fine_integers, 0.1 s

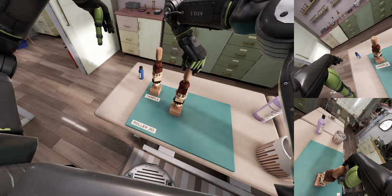R 510 -108 348, 0 -1 -100, -54 -84 1, 17, tips 15 24 124, 15 69 125, 6 44 64, -10 40 57, -22 41 52. L 533 249 457, 0 0 -100, -100 0 0, 96, tips 15 12 123, 21 -106 124, 4 -106 125, -13 -107 122, -28 -104 102. Camera 99 15 631, 62 10 -78, 16 -99 0
51014,-10812,34760,30078,-8740,7,1737,1457,2405,12414,1515,6899,12534,608,4386,6393,-993,4041,5733,-2177,4094,5226,53290,24864,45667,22198,-22193,-3,9600,1510,1200,12309,2108,-10565,12424,399,-10618,12530,-1252,-10691,12153,-2811,-10438,10221

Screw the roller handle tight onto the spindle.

51107,-10959,34645,30267,-8215,-49,2241,1459,1953,12412,1516,7254,12531,609,4362,6475,-1037,4081,5748,-2161,4046,5289,53314,24772,45657,22204,-22188,-6,9600,1510,1200,12309,2108,-10565,12424,399,-10618,12530,-1252,-10691,12154,-2811,-10438,10221
